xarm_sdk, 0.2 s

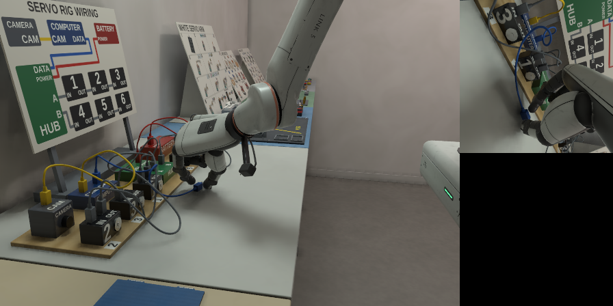R 660 -64 31, 17 -57 -80, 98 5 17, 2, tips 30 46 177, 30 84 177, 8 53 98, -14 52 85, -30 52 79. Base. Camera 402 775 344, 21 -94 -28, -98 -22 1
arm.set_servo_cartesian([660.2, -63.8, 31.0, 168.0, 35.0, 85.7])
arm.set_gripper_position(9)
arm.move_thumb(29.6, 45.5, 177.1)
arm.move_index(29.8, 84.1, 176.6)
arm.move_middle(7.9, 52.5, 97.7)
arm.move_ring(-13.9, 52.2, 85.1)
arm.move_little(-30.0, 52.2, 79.4)
base.move(0.0, 0.0, 0.0)

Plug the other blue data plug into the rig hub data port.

arm.set_servo_cartesian([665.1, -59.4, 29.6, 171.6, 40.6, 86.4])
arm.set_gripper_position(7)
arm.move_thumb(29.6, 44.8, 177.1)
arm.move_index(29.9, 84.6, 177.7)
arm.move_ring(-14.0, 51.5, 85.7)
arm.move_little(-29.1, 52.3, 79.4)
